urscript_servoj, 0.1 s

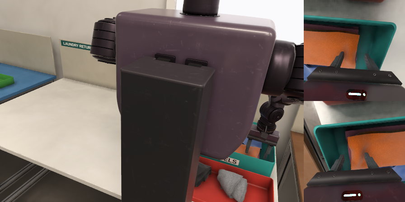R joints 65 44 -92 85 -65 -16 127, 489 -220 876, 5 4 -100, 0 100 4, 64. L joints 70 14 -100 73 -67 -16 146, 490 29 875, 5 -4 -100, 0 100 -4, 64. Torso joints 859. Base. Camera -450 -121 1498, 83 35 -44, 41 -91 5
servoj([1.1355, 0.7619, -1.5993, 1.4777, -1.1377, -0.2817, 2.2231]) # right
rq_move(107) # right
servoj([1.2228, 0.2510, -1.7375, 1.2710, -1.1630, -0.2739, 2.5561]) # left
rq_move(106) # left
set_torso([0.859])
set_base([0.000, 0.000, 0.0000])

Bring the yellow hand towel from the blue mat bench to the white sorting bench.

servoj([1.1395, 0.7663, -1.5962, 1.4840, -1.1446, -0.2801, 2.2258]) # right
rq_move(106) # right
servoj([1.2257, 0.2506, -1.7347, 1.2743, -1.1680, -0.2740, 2.5596]) # left
set_base([0.000, 0.000, -0.0002])
